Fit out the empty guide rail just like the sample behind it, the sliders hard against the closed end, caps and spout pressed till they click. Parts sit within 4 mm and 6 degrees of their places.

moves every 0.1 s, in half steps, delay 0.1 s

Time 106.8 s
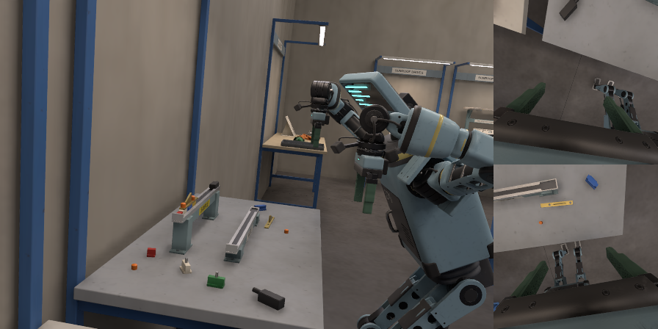C509 R573545686501600500506500600110e607510753 L579564516500600501507499600110e653525499

hold
B501501497
B503504488
B506508475
B509511462
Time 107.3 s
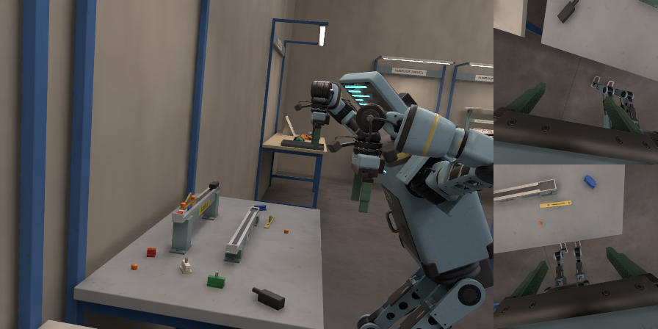C509 R573545687501600500508500600110e608510753 L575564517500600500509500600110e650525499

B511514452
B514517442
B516520434
B518522428
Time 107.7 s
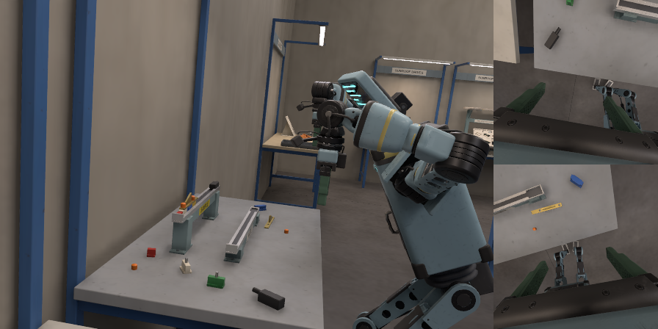C509 R576545695500600500524500597110e619510755 L552564527500600500524500597110e626525498

B519522425
B519522423
B519522423
B518522425
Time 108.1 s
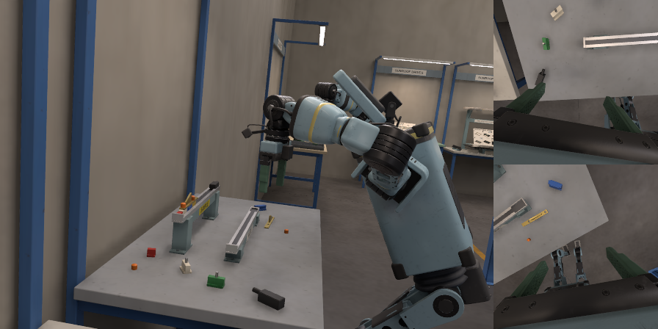C509 R581545706500600499545500589110e637510755 L520564548501600500546500589110e586525502

B517521430
B516519436
B514516444
B511514454
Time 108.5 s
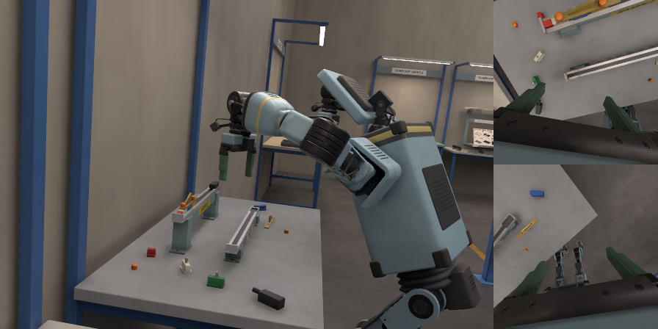C509 R589545715500600499562500578110e654510751 L496564572501600500563499578110e551525515

B508511465
B505507477
B503503489
hold
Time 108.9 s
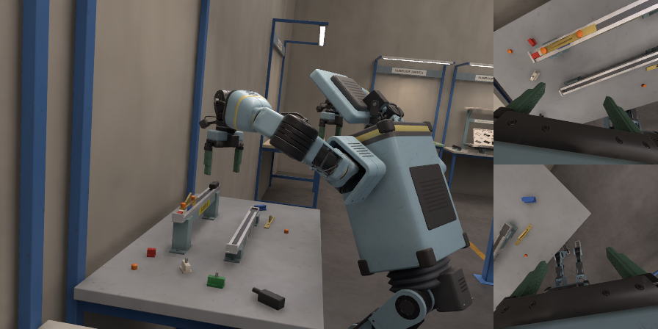C509 R592545718500600499569500572110e662510747 L487564585501600500570499571110e533525524

hold
hold
hold
hold
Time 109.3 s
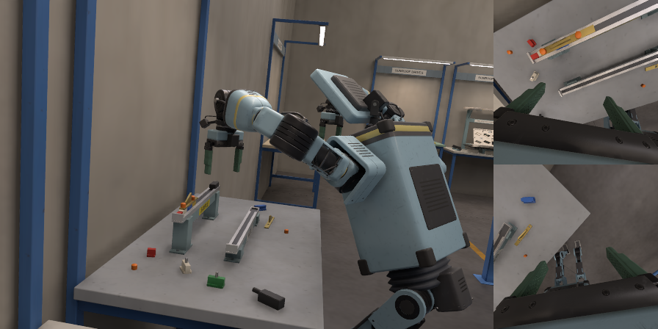C509 R593545719500600499569500572110e662510747 L487564585500600500570500571110e533525525

hold
hold
L490506494500514500460e502494501
L479514489500532500460e503492502
L465522480500550500460e494508501
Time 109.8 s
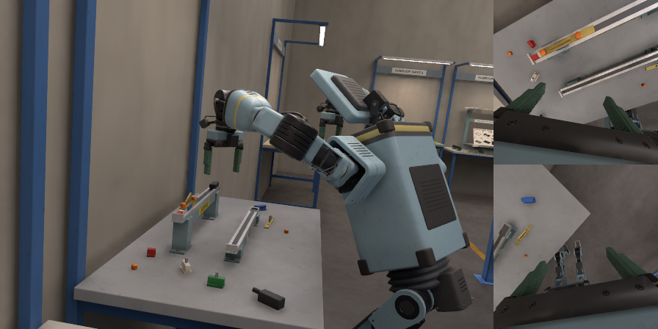C509 R593545719500600499569500572110e662510747 L486564585500600500573499569103e533524525

L457528475500562500460
L451530473500568500474
L451532473500572500500
L451530473499572502500
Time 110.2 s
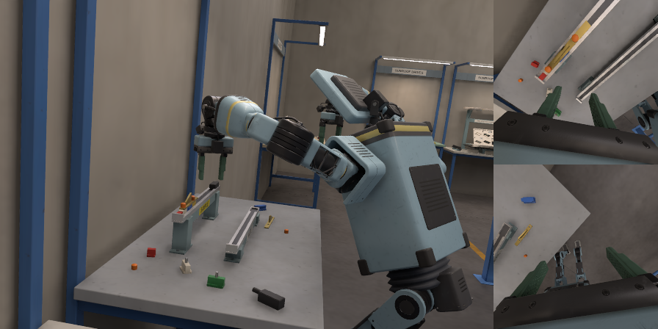C509 R593545719500600499569500572110e662510747 L478570580501600500595499532048e530529525

L451530473499572502500
L452532471499572502500
L452532471500572500500
L451530473500570500500
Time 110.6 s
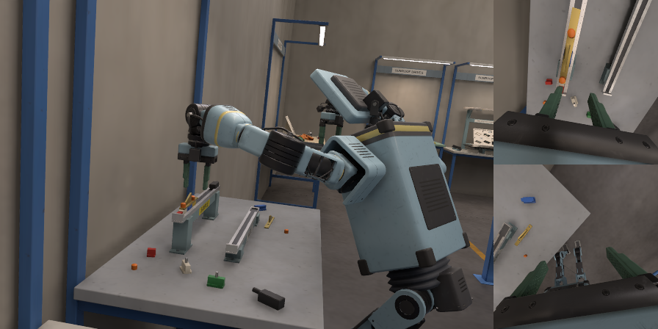C509 R593545719500600499569500572110e662510747 L467577574500600500598500479048e526536526

L451530473499572502500
L451530473499572502500
L451532473499572502500
L451534473500570500500
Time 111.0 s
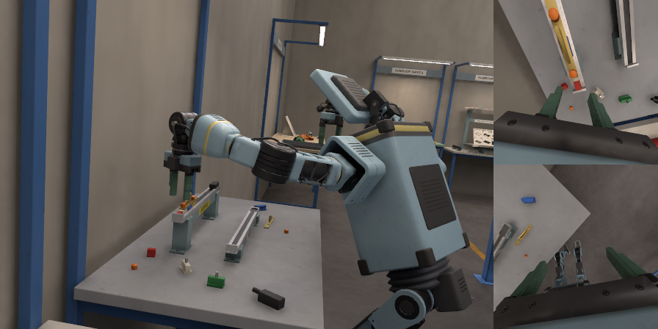C509 R593545719500600499569500572110e662510747 L457583567500600500573500432048e522543529

L452536474500568500500
L454552475499568502500
L457564477499562502500
L469576485499542502500
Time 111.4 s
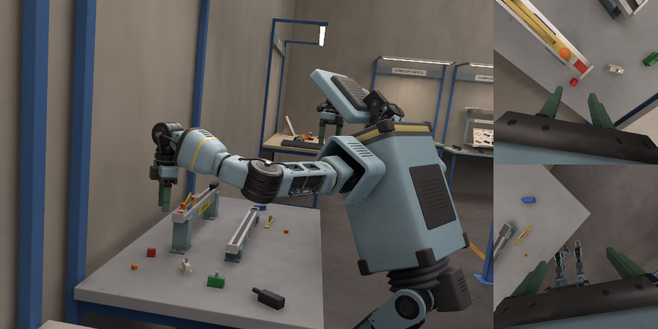C509 R593545719500600499569500572110e662510747 L447592562501600500530500405048e516557534

L481580493501524503500e501510498
L492564497499512502500e507500493
L498540499e503496495
L500518500
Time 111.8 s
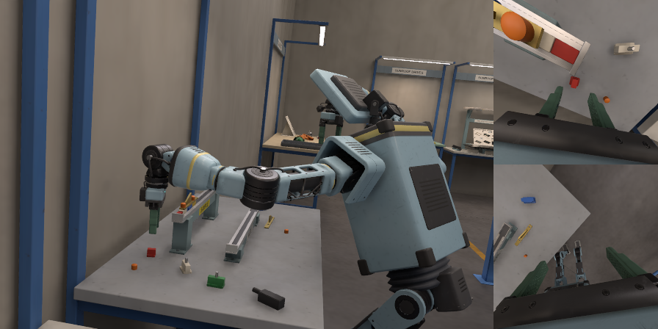C509 R593545719500600499569500572110e662510747 L442608559500600500508500400048e515561535

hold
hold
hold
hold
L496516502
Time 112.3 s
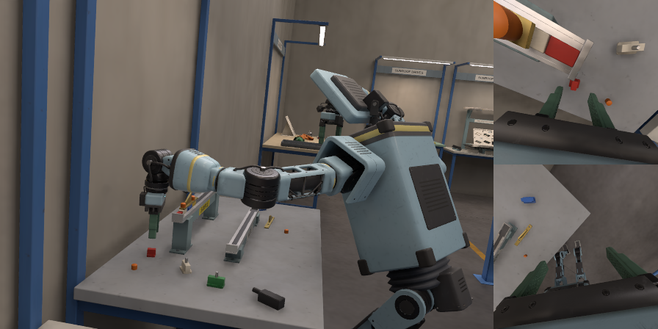C509 R593545719500600499569500572110e662510747 L442610559500600500508500400048e515561535

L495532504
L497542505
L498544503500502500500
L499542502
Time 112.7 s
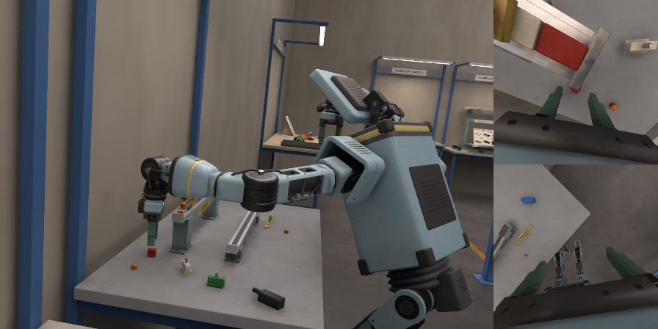C509 R593545719500600499569500572110e662510747 L442617560500600500508500400048e515563536

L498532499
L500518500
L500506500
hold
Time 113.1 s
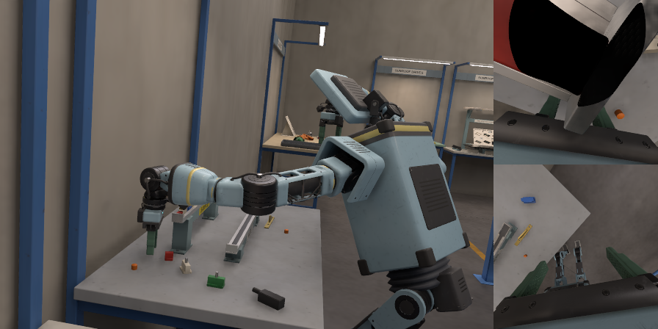C509 R593545719500600499569500572110e662510747 L442623560500600500507500400048e515566536

hold
L500474500
L500444500
L501410498
L505390496
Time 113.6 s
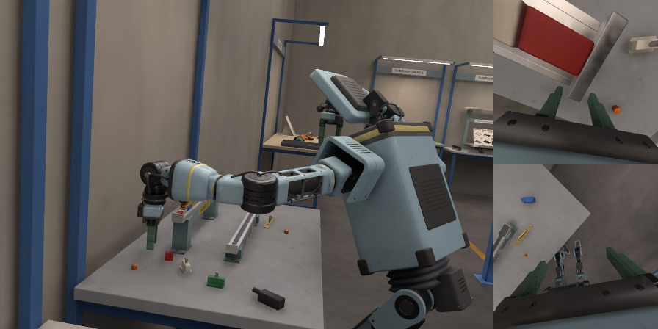C509 R593545719500600499569500572110e662510747 L441617560500600500507500400048e515564536

L518384483
L531392470
L540420459e541396455
L545448455
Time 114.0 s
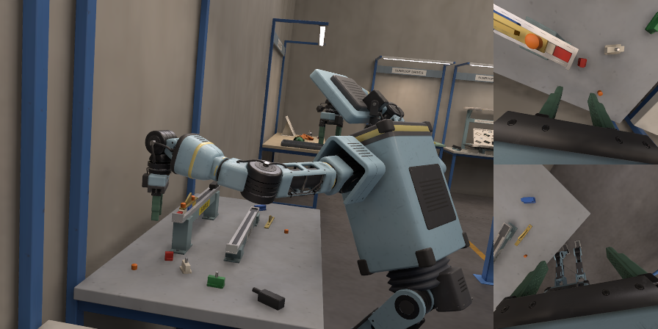C509 R593545719500600499569500572110e662510747 L445593556500600500507500400048e517555533

L548462455
L556458446503500499500
L568452432
L578446419
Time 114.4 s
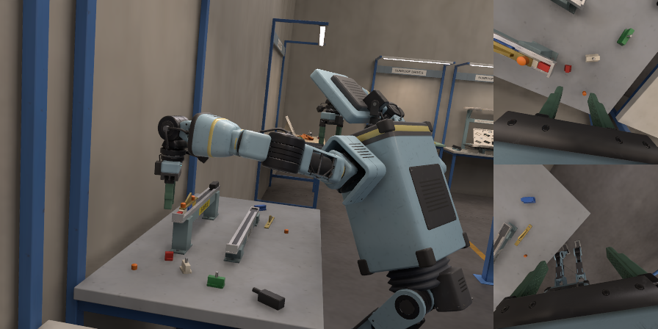C509 R593545719500600499569500572110e662510747 L455583547500600500507500400048e530533524

L581444419e587462461
L581444419
L579446422
L568452432
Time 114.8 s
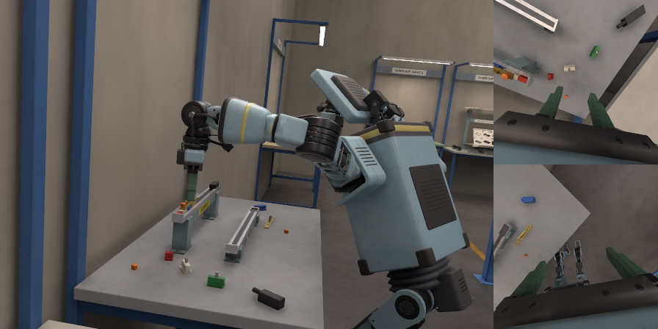C509 R593545719500600499569500572110e662510747 L473571529499600500507501400048e549524516

L552464448
L531480470
L512492489
hold
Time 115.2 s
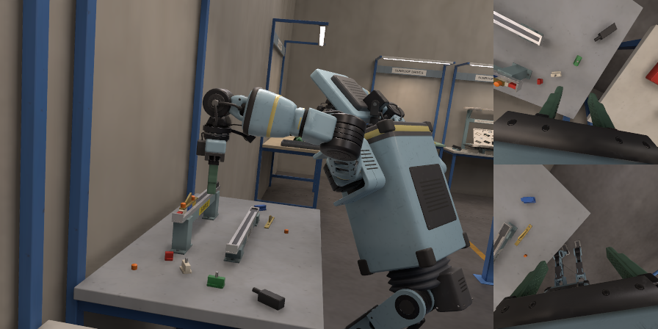C509 R593545719500600499569500572110e662510747 L485563518499600501507501400048e561521513

hold
hold
B498502500
B494509500
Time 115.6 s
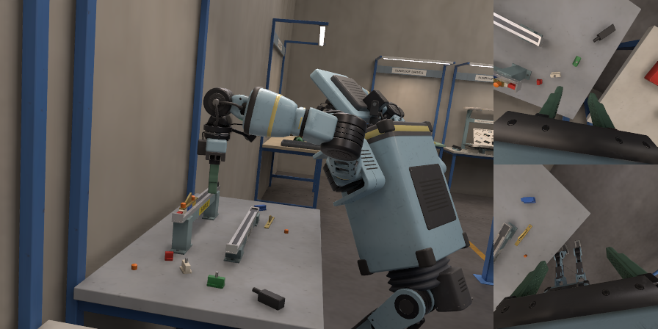C509 R593545719500600499569500572110e662510747 L485563518500600500507500400048e561521513

B490517499
B485524499
B482529499
B481530499
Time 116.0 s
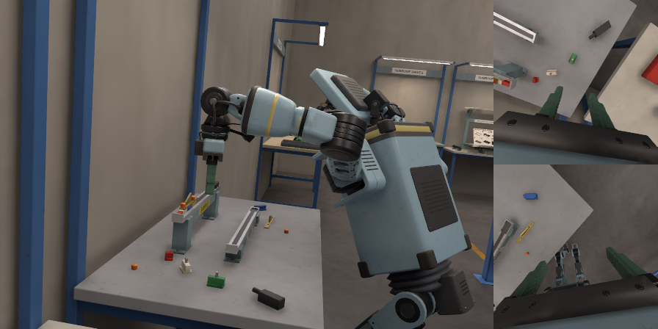C509 R591545712500600499569500572110e661510740 L483563511500600500507500400048e559521505

B482529499
B484525499
B488519499
B493510499
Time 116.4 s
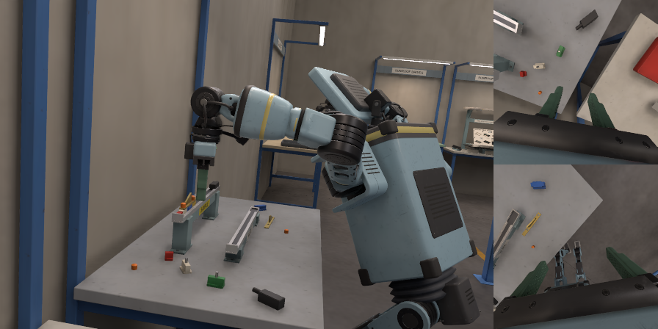C509 R588545697500600499570500572110e658510725 L480563497500600500507500400048e556521491

hold
hold
hold
L498500499
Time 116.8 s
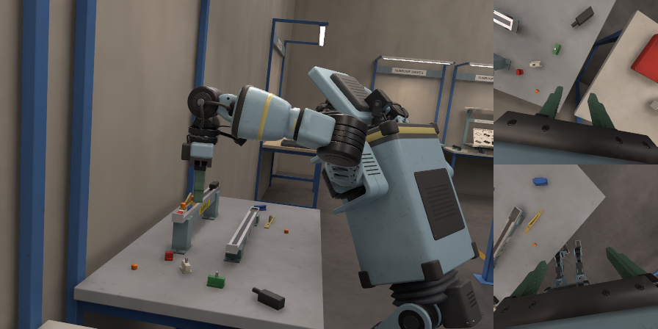C509 R588545694500600499570500572110e658510722 L479563494500600500507500400048e555521488

hold
hold
hold
hold
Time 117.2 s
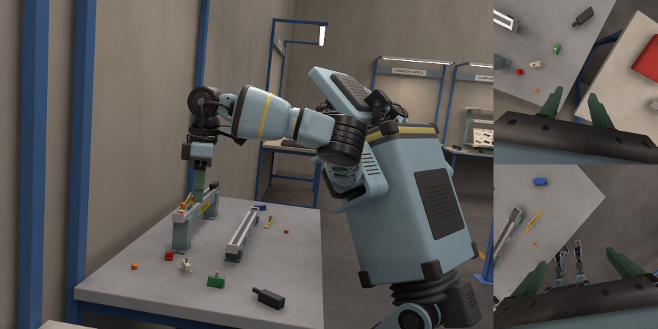C509 R588545694500600499570500572110e658510722 L479563494500600500507500400048e555521488

hold
hold
L494514517500500496484
L485530538501498491500
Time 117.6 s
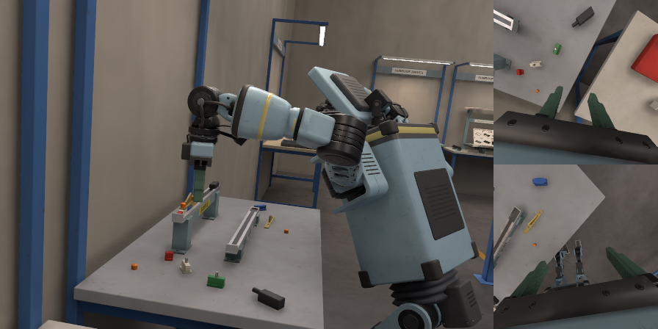C509 R588545694500600499570500572110e658510722 L479563494500600500507500400048e555521488

L473550561500498486500
L466564575500496481500
L463572583501496479500
L464572586501496479500
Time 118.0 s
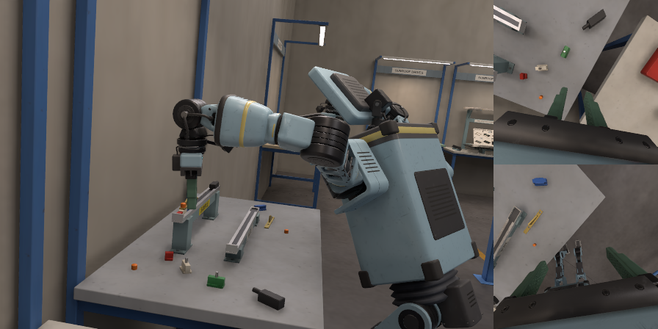C509 R588545694500600499570500572110e658510722 L474573506510599501508500400032e544523491

L464570586501496479500
L463570588503496481500
L464572586503496481500
L464570582503498481500
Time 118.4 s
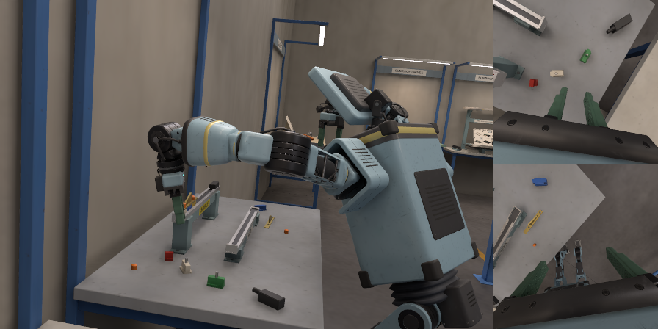C509 R588545694500600499570500572110e658510722 L466588524525597503511500401032e525534498

L473552561503498485500
L484532540501498491500
L490520527500498493500
L491520525
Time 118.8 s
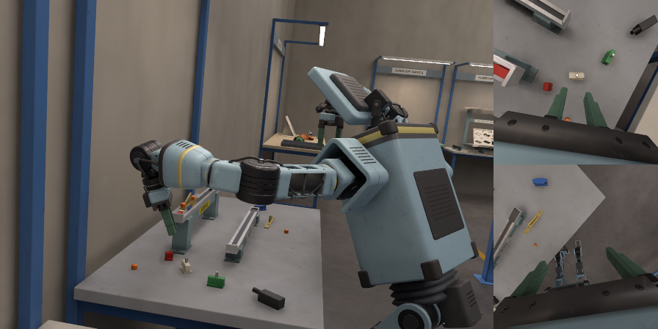C509 R588545694500600499570500572110e658510722 L460599538536593505513500401032e512553508

L488522526500500496500e481528526
L489522524502500494500e480518528
L486526534503498492500e477514535
L478542550501498487500e464518563
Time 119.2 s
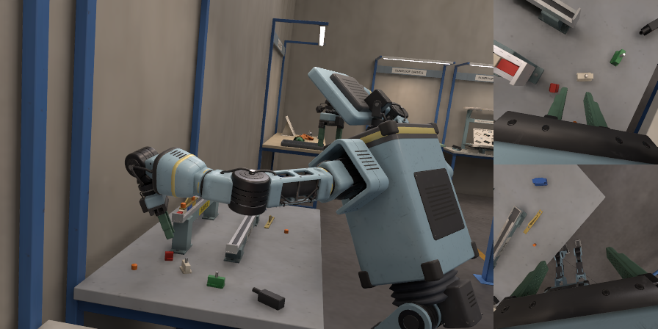C509 R588545694500600499570500572110e658510722 L457604543541591506514500401032e508560514

L473548561501498487500e460522577
L479538551500498488500e470514566
L489522528
L496508509501500498500
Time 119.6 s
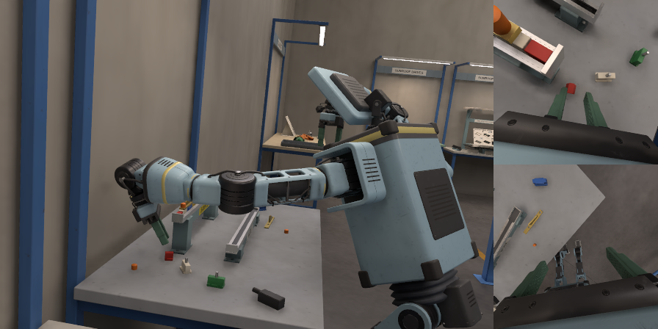C509 R588545694500600499570500572110e658510722 L453613554549587508516500401032e500564528

hold
hold
hold
hold
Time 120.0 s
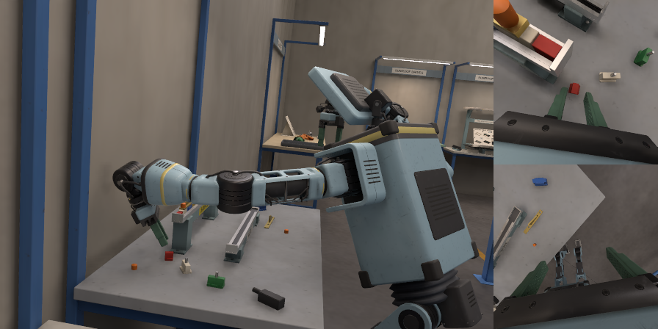C509 R588545694500600499570500572110e658510722 L452614555550587508516500401032e499564530

hold
L511518502
L521536504
L525540506
L521534504
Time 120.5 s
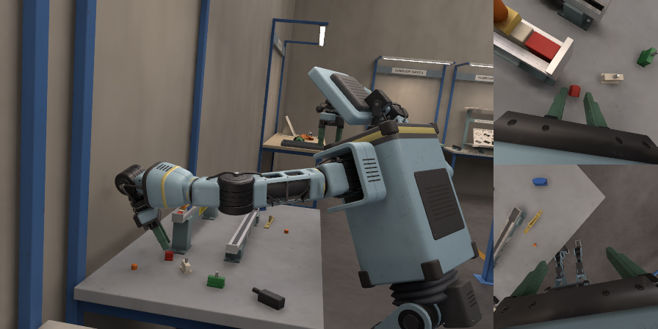C509 R588545694500600499570500572110e658510722 L454617556549587508516500401032e500565527

L512520503
L504508500
hold
hold
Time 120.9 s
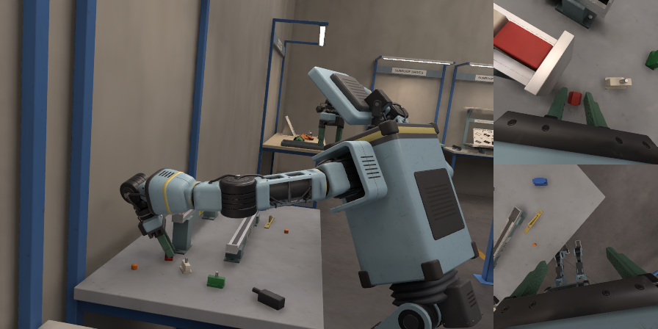C509 R588545694500600499570500572110e658510722 L457622557549587508516500401032e502566524

L500500500500500500468
hold
hold
hold
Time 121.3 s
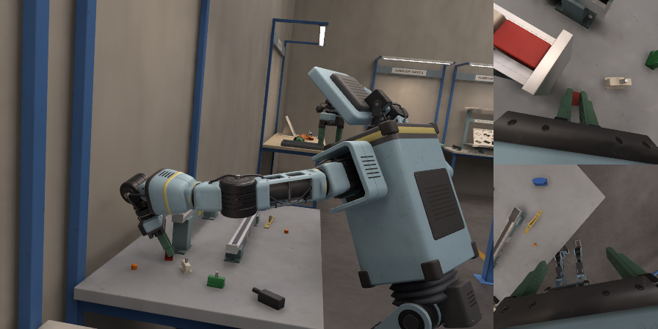C509 R588545694500600499570500572110e658510722 L457622556549587508516500401013e502566524

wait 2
L499474494
L498448489
L498444489
L501454491
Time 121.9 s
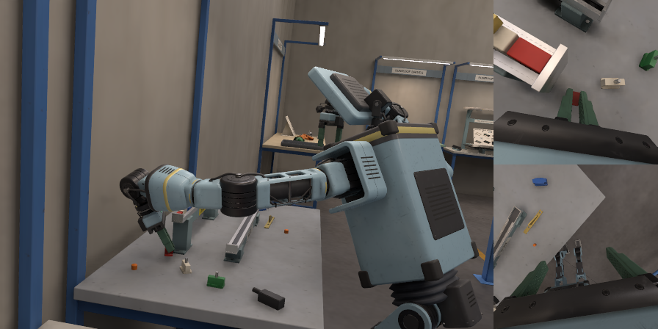C509 R588545694500600499570500572110e658510722 L457617555549587508516500401013e502564523

L501458491e502482494
L500458493e502472494
L500458493e502464494
L502458494e502464494
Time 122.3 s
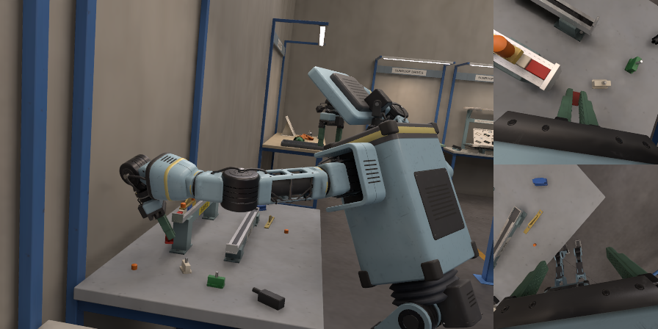C509 R588545694500600499570500572110e658510722 L457607554549587508516500401013e502560522

L505456496500496500500e502462489
L509456501500492500500e506468487
Re501496498 L509456504500492500500e508470488
Re499498497 L511456505498492499500e506470490
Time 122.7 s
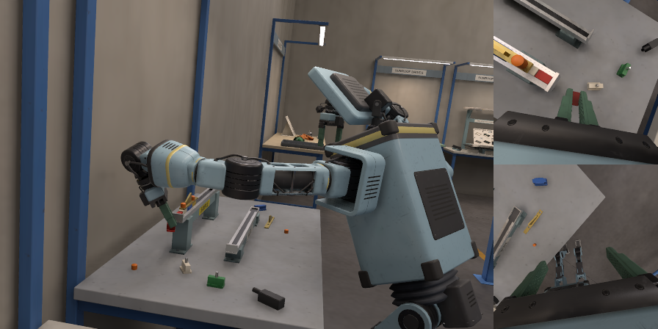C509 R588545694500600499570500572110e658509722 L458598553549587510519500402013e503552520

Re498502499 L510454506500490500500e508470491
L527442525501478498500e517480478
L551428550501460498500
L566434575500450500500
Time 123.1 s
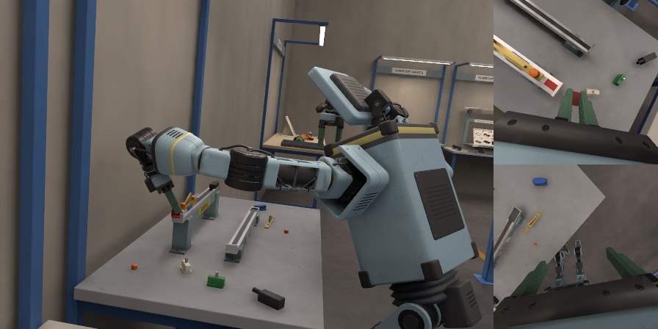C509 R588545694500600499570500572110e658509722 L461587556548587514529500404013e506547517

L570454595500450500500
L567482607501456498500
L558510613501464498500
L552528614501470498500
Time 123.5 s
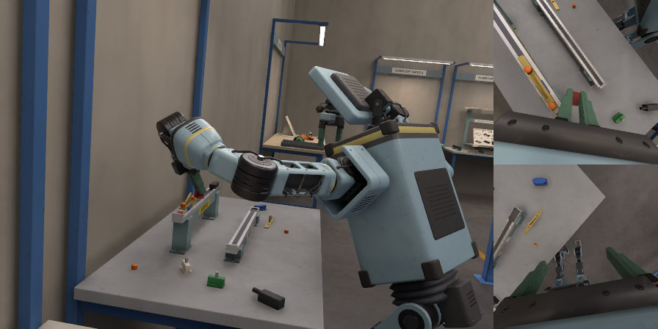C509 R588545694500600499570500572110e658509722 L475577575539587530560500420013e510550510

L551534616501474498500
L550534615502474501500
L550536615502474501500
L551536616502474501500
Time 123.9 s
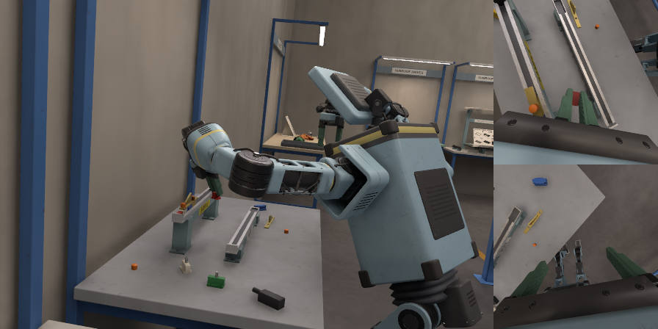C509 R588545694500600499570500572110e658509722 L486584599533587537575499434013e508548514

L550538618502474501500
L549536617502474501500
L550538615502476501500e468474579
L550538615502476501500e469470592
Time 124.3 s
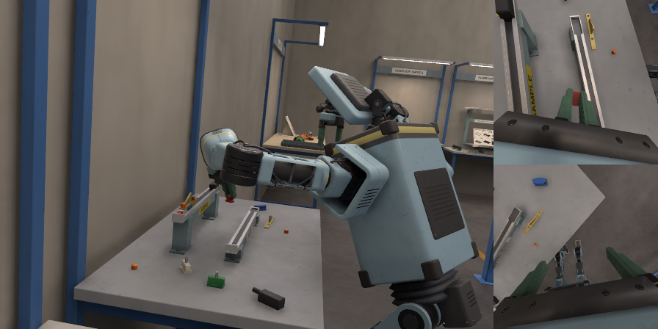C509 R588545694500600499570500572110e658509722 L497592624525587543586500450013e501545525

L550536615502474501500e473472601
L551536616502474501500e478474612
L551538616502474501500e485480623
L549536612503476499500e494484624
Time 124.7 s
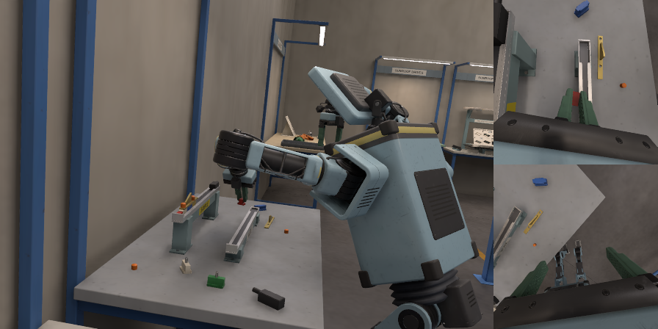C509 R588545694500600499570500572110e658509722 L508599648517587546594500467013e495538547

L546532603503478499500e504484616
L535526579502484501500
L522516550502490501500
L512506526
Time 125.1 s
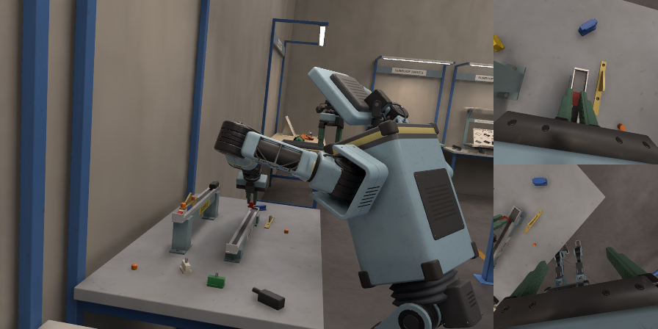C509 R588545694501600499570500572110e658510722 L516606669509587549598500482013e495535570

L505504508500498500500
hold
hold
hold
